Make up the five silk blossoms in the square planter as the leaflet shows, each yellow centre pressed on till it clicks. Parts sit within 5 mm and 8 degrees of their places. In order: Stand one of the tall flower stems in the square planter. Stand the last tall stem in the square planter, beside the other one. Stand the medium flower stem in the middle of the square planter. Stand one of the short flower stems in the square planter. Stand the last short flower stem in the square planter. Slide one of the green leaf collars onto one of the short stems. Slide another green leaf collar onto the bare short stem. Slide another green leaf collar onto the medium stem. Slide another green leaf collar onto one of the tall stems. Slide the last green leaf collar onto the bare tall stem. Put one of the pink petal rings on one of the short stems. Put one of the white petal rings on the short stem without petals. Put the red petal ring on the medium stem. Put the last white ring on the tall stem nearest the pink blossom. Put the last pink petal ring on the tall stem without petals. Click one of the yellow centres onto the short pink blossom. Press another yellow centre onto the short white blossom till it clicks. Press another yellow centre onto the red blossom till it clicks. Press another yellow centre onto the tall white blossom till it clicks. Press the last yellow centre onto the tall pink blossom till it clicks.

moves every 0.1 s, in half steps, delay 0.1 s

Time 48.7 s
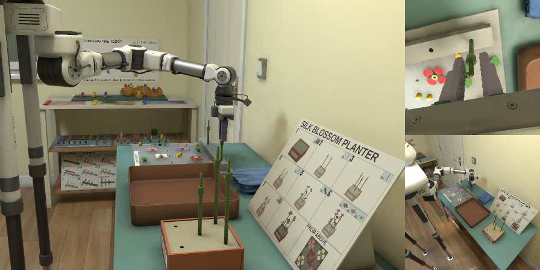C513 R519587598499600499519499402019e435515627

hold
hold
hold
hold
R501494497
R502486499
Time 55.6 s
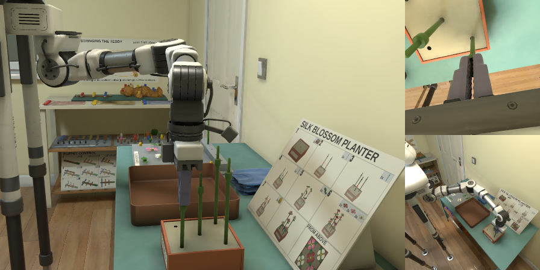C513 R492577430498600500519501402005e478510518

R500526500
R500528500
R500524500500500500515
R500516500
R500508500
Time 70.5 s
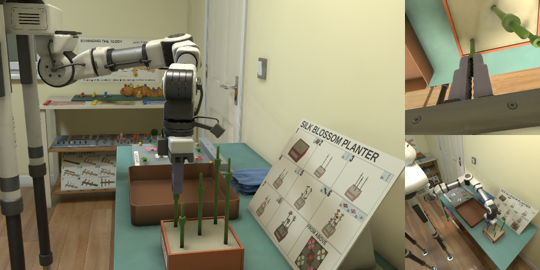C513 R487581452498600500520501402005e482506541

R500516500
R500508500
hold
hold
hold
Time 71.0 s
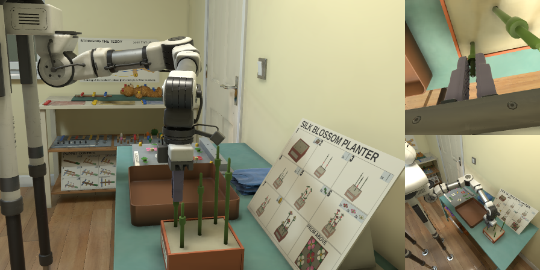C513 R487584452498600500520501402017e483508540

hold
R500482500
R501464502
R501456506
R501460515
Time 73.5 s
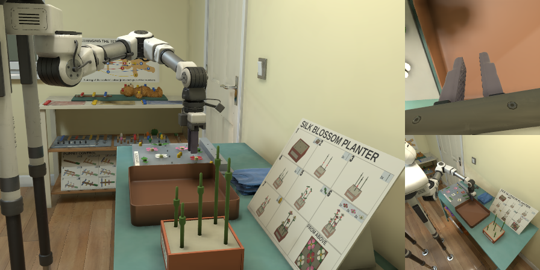C513 R493585552499600500532500405020e441503622

R510536601502496499500
R512540597502496499500
R514546587
R513548572500498500500
R512542548
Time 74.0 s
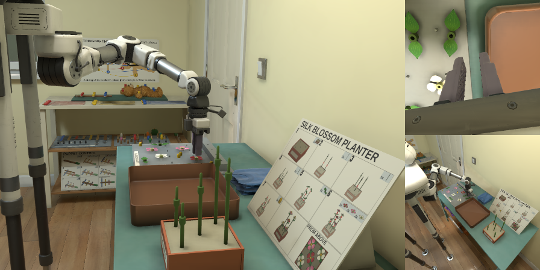C513 R496596579499600499535500406020e428508629

R508532525
R506518508
R504508503
R500502500
hold
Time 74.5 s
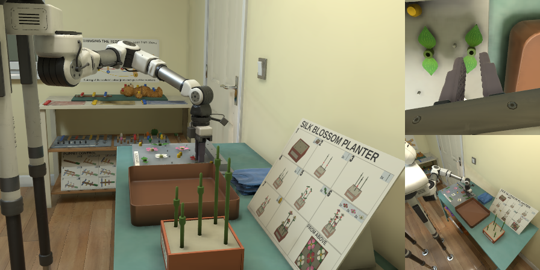C513 R499603586499600499536500407020e427513630

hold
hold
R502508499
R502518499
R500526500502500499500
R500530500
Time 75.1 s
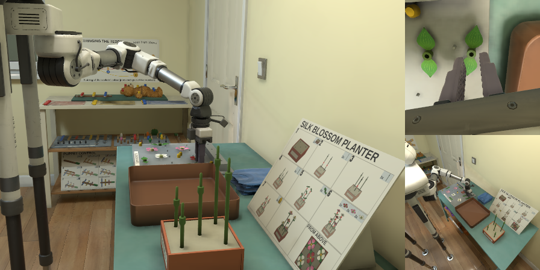C513 R499605586499600500536500407020e427514630

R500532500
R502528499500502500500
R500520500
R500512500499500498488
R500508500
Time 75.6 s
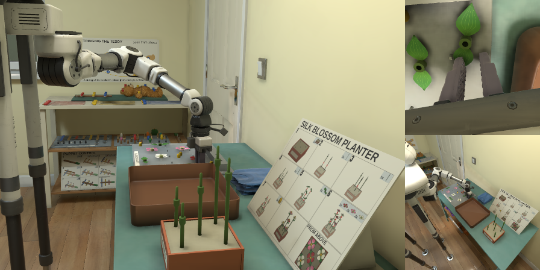C513 R499612585500600500535500406020e429517630

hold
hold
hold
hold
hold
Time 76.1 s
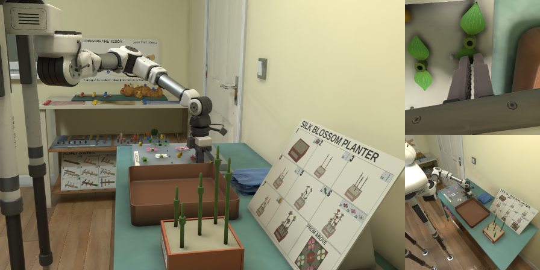C513 R499612586501600501535500406006e429517630

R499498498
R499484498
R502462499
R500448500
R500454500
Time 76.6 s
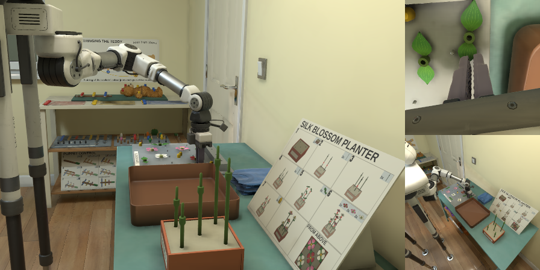C513 R499607586501600500535500406005e428515630

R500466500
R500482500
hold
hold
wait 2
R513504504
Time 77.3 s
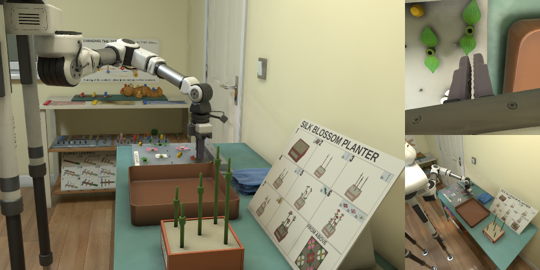C513 R499601586501600500535500406005e426511630

R528506510501498502515
R531508508
R527506504
R517504502
R509502500
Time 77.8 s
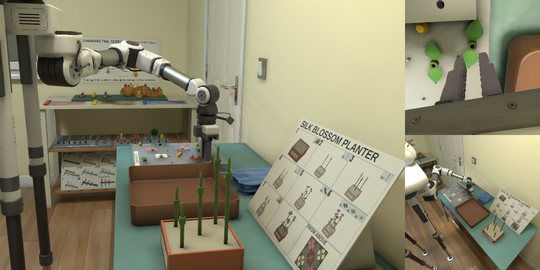C513 R505602587499600500536500407020e431512628

R503500501
hold
hold
hold
R500508500
R500518500500498500500
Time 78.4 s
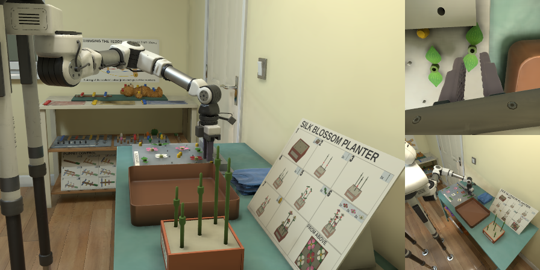C513 R506602587500600500536500407020e432513628

R500526500
R500530500
R500532500499500498500
R500528500
R500518500
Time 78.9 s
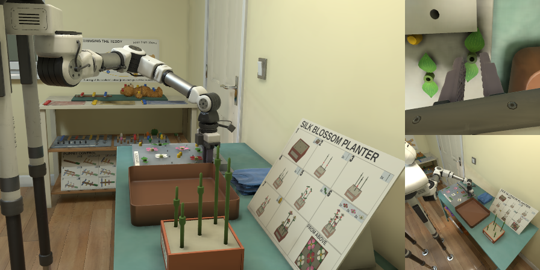C513 R506610587500600500537500407020e432517628

R500512500500500500487
R500508500
hold
hold
hold
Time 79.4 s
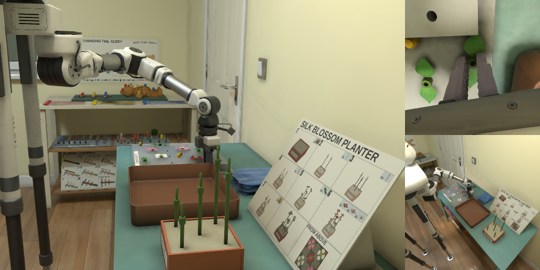C513 R506612587500600500537500407012e433518628

hold
R500502500500500500495
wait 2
R500492500
R500478500
R500460500
R500448500
R500454500
R500466500
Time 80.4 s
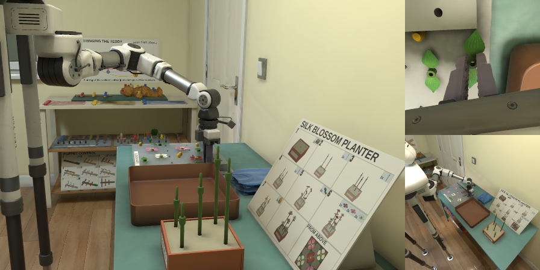C513 R506604587500600500537500407012e432514628

R500482500
hold
hold
hold
hold
R497486486500502500500
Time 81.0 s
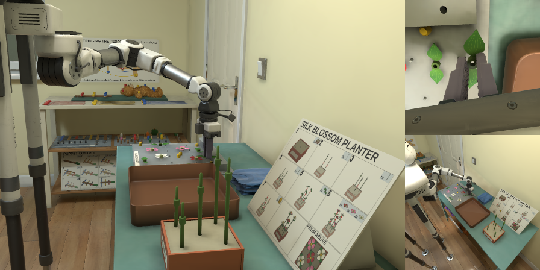C513 R506600587500600500537500407012e431511628

R493470470500504500500
R487456446500508500500
R480452427500510500500
R477454417500510500500
R475460414498512501500
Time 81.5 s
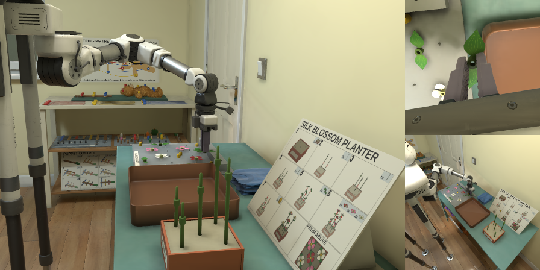C513 R502590575501600500531500405012e432506627

R477464413498512501500
R478470414500510500500
R478474414500510500500
R478476414498510501500
R479478416498510501500
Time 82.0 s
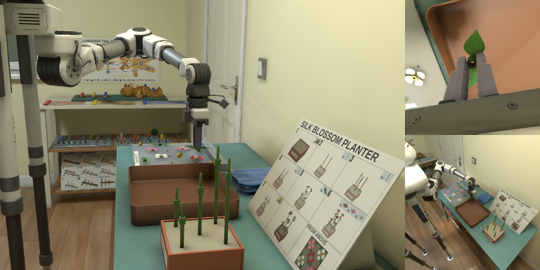C513 R496581551501600500521500402012e441500621

R480480418500510500500
R480482418500510500500
R480484418500510500500
R481484420498510501500
R483486421497510499500
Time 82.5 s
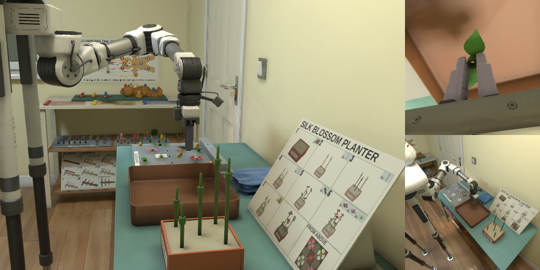C513 R490576529501600500512500401012e453497610

R483486421499508498500
R483488421500508500500
R486488422500510500500
R486490422498510501500
R487490423498508501500
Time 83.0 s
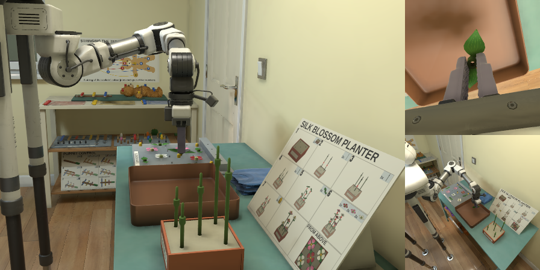C513 R486573508501600500503499400012e465496596

R487490423499508498500
R489492422499508498500
R490492424500508500500
R492494423500510500500
R493494422499510498500
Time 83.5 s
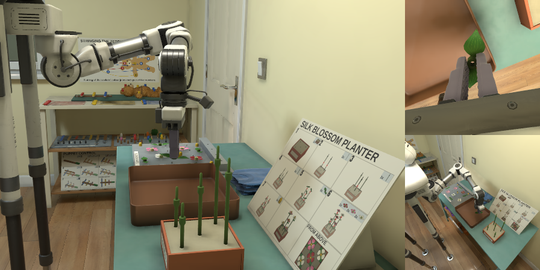C513 R483570487501600499495499400012e474495578

R494496424499508498500
R496496423498508501500
R500498421498508501500
R502498422499510498500
R504498421499510498500
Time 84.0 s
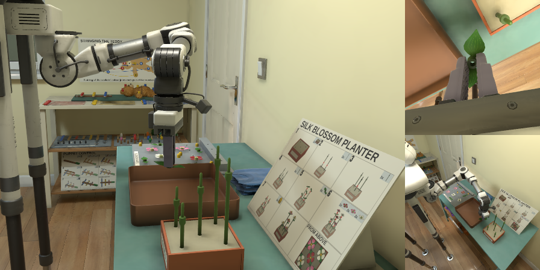C513 R482569466501600499487499401012e480497558

R509500421499508498500
R517504419499508498500
R525506417499510498500
R538508422500510500500
R550512431499510498500
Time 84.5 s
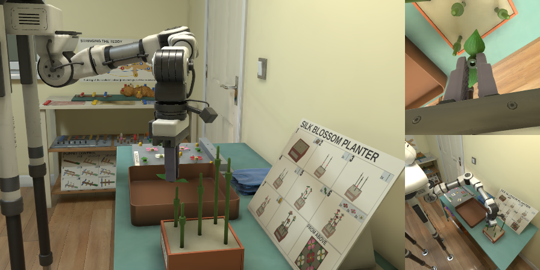C513 R486570444501600499478499402012e481501536

R548512453
R536510474
R522504491
R510502497
hold
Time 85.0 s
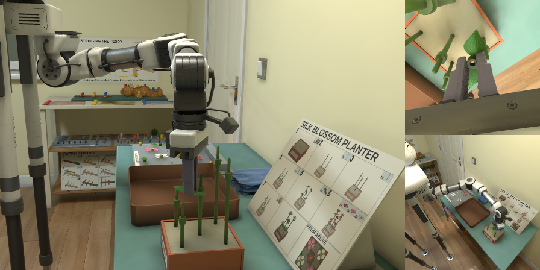C513 R495573435502600499475499403012e480506524

hold
hold
R495502494
R488504486
R485508483
R485508483
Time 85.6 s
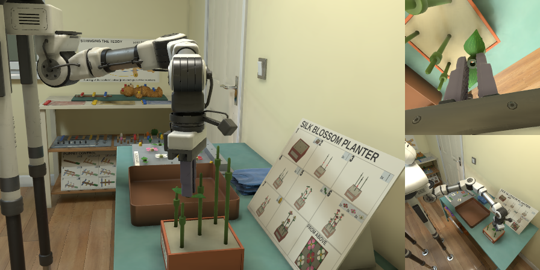C513 R494573433502600499475499403012e479506523

R489506488
R494504492
R496504497
R497506499
R500510500
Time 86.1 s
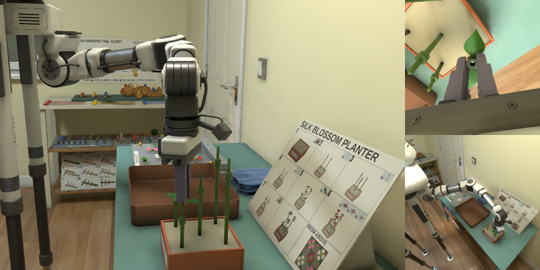C513 R492575430502600499475499403012e479507520

R500512500
hold
hold
R500500500
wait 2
R500506500
R499510498
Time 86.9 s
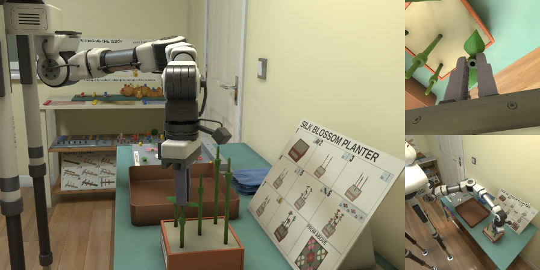C513 R492577430502600499475499403012e479508520

R501516497
R501520497
R499520498
R499516498500500500514
R499510498500500500508
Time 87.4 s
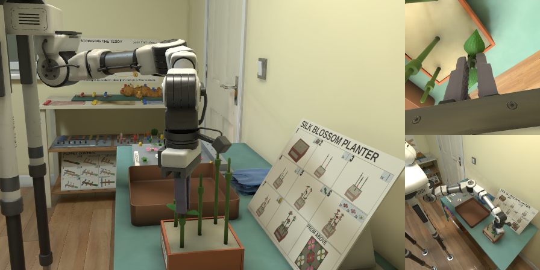C513 R492581430502600499475499403012e479510519

R502506499
hold
hold
hold
hold
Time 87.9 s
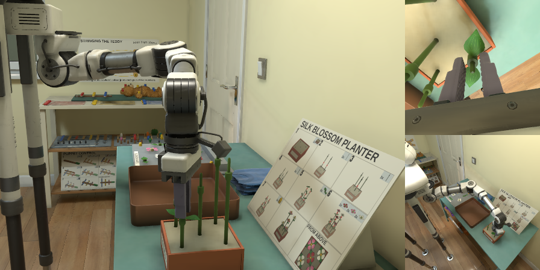C513 R492583430502600499475499403020e479511519

hold
R500480500
R498460501
R498450510500498500500
R499454523500496500500
R498468553501492502500
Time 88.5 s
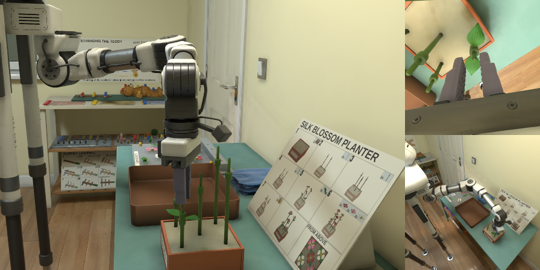C513 R492575431502600499476499403020e479507520

R498480582501490502500
R499492602500488500500
R497500612500486500500
R497506615501486502500
R498508614501486502500
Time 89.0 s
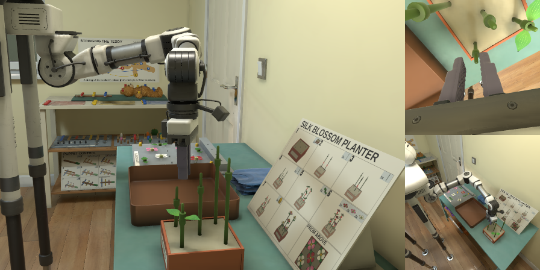C513 R491571456502600498486499401020e482501543

R498510614501486502500e486486607
R498514614501486502500e479488606
R498516614501486502500e473492604
R498516614501486502500
R498516614501486502500
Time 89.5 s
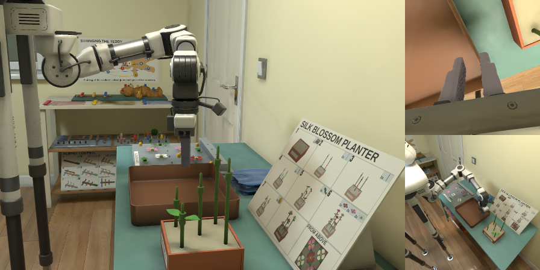C513 R491574486501600499500499400020e477498572

R498518614501488502500
R500520613501488502500
R500522613501486502500
R500522613501486502500
R499522611501486502500
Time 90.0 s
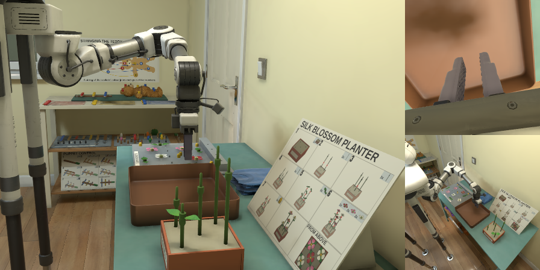C513 R491579517501600499512499401020e464499598

R501522610503486501500
R502524612502486499500
R502524612500486500500
R502524612501486502500
R502526612501486502500
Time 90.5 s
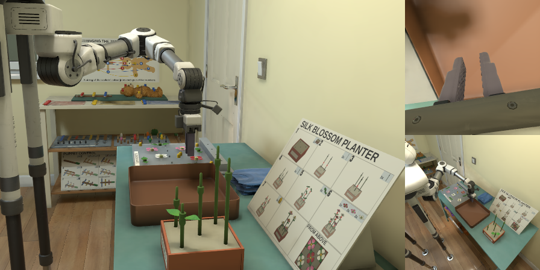C513 R491586547500600499525499403020e445500618

R503528609502486499500
R504528611502486499500
R505528610501488502500
R507532609501486502500
R508534606502486499500
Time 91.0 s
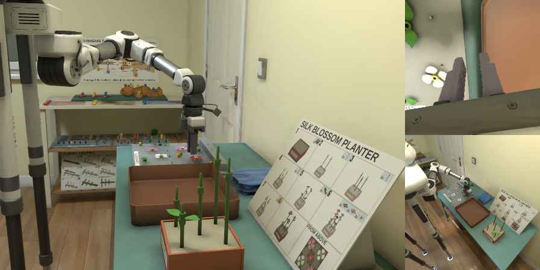C513 R492593577499600499537500407020e427503629

R508534602502488499500
R510530592500490500500
R508524568500492500500
R507518544
R503510523
